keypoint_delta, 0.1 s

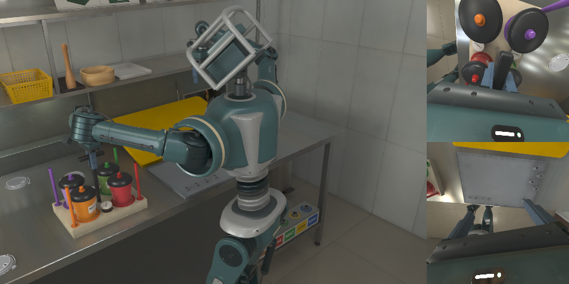R -51 467 1654, 0 100 0, 54 0 84, 110. L -472 694 1280, 0 100 0, -63 0 77, 17. Base. Camera 902, -1 43 90, 100 2 0

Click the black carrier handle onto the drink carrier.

R500500500 L500503500505499495495499507
